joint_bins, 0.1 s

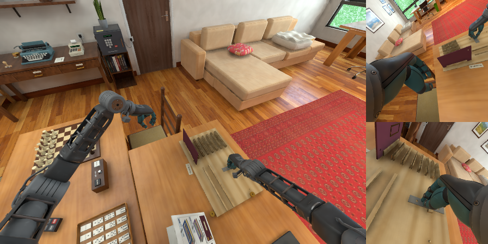R joints 74 21 -117 59 -105 18 -154, 658 -110 28, 0 1 -100, 86 50 1, 0, tips 15 44 124, 24 51 126, 6 53 125, -10 41 61. L joints 32 46 -13 95 60 -80 -11, 594 356 285, -1 -1 -100, -90 44 0, 20, tips 15 -30 124, 24 -65 126, 6 -64 125, -10 -41 66. Torso joints 454. Base. Camera 233 28 816, 62 24 -75, 36 -93 0

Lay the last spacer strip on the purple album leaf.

127 128 128 127 129 127 127 0 128 128 128 128 128 128 128 128 128 128 128 128 128 128 128 128 128 128 128 53 128 128 128 128 128 128 128 128 128 128 128 128 128 128 128 128
